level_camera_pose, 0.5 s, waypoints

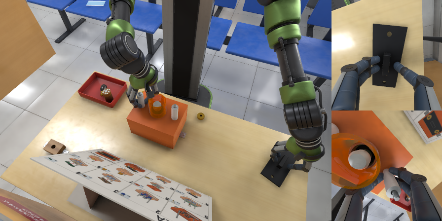R -93 569 432, -15 99 -6, -90 -16 -39, 9, tips 0 -13 144, 12 13 145, -12 13 145. L 388 669 249, -3 100 3, 73 5 -68, 30, tips 0 24 145, 12 -23 146, -12 -23 147. Base. Camera 693, -1 82 57, 100 2 0
R477642358485599494410484461009t500500500i500500500m500500500 L597667312497600503573505432030t500500500i500500500m500500500 B500500500

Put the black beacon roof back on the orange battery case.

R477638358485599494410483461020t500492501i500508501m500507501 L597667312497600503573505432000t500470489i500525493m500526492
